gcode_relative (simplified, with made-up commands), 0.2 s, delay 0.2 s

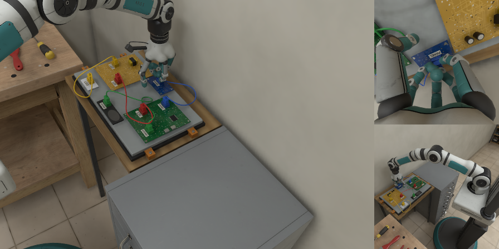R 745 126 64, -3 -2 -100, 100 -1 -3, 50, tips 0 -66 147, 15 2 146, -8 -8 128, 13 -17 93, -15 -3 147. Base. Camera 124 -575 853, 50 44 -74, 71 -70 6

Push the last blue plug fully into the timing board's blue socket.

G91 G1 X0.4 Y-0.2 Z3.0 A0.1 B-0.5 C0.0 S46.0
